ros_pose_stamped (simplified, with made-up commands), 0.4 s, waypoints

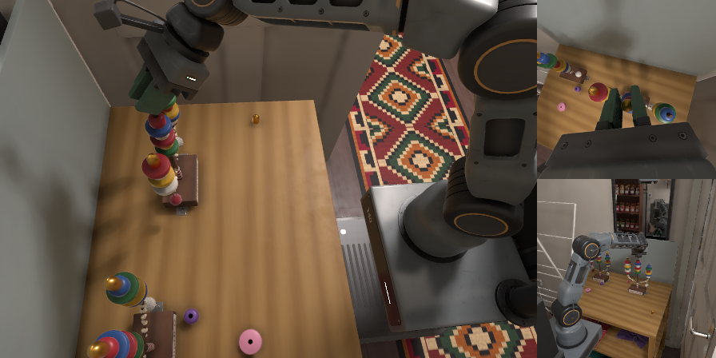R 608 -160 302, 64 29 -71, 42 -91 0, 17. Base. Camera 478 187 716, -9 -43 -90, -99 9 6
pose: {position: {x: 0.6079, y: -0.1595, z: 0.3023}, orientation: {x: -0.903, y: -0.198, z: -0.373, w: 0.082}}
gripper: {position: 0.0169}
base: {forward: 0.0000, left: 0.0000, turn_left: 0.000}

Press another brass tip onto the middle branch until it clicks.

pose: {position: {x: 0.6106, y: -0.1574, z: 0.2879}, orientation: {x: -0.903, y: -0.197, z: -0.373, w: 0.082}}
gripper: {position: 0.0000}
